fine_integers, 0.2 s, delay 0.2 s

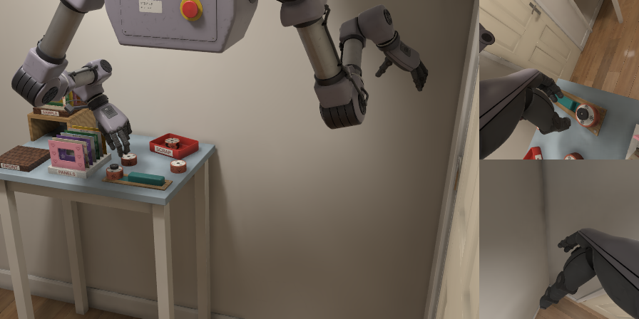R 535 -443 341, 46 15 -87, 13 -99 -10, 96, tips 15 -12 123, 26 105 124, 5 106 125, -16 106 122, -40 102 103. L 306 358 102, 21 -12 -97, 52 85 1, 42, tips 15 -19 124, 23 -76 125, 5 -76 125, -11 -40 66, -27 -38 59. Base. Camera -1211 -495 816, 88 27 -40, 29 -96 1
53534,-44302,34105,-29154,-1504,-7270,9600,1500,-1204,12306,2592,10542,12444,500,10633,12532,-1610,10618,12174,-3972,10202,10319,30577,35793,10239,7863,27954,-802,4201,1486,-1864,12448,2307,-7560,12527,500,-7572,12522,-1129,-3997,6620,-2705,-3764,5932,0,0,0

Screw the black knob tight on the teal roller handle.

53527,-44294,34105,-29168,-1499,-7281,9600,1499,-1201,12307,2592,10539,12445,500,10631,12533,-1610,10615,12175,-3972,10200,10320,30441,32918,14830,3659,24252,-1307,4738,1487,-1611,12450,2322,-7811,12518,500,-7914,12523,-1137,-3996,6630,-2707,-3761,5938,7,11,0
